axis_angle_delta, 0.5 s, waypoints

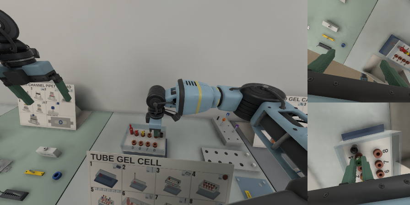R 466 -80 984, 1 -1 -100, -96 28 -1, 14. L 505 298 1200, 0 0 -100, 0 -100 0, 110. Base. Camera 156 -14 1406, 79 -13 -60, -17 -99 0

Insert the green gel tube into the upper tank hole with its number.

right position: 0.0 0.0 -1.5; rotation: -0.19 -0.98 -0.06 0.1; gripper: 0.0
left position: 0.0 0.0 0.0
base: 0.0 0.0 0.0
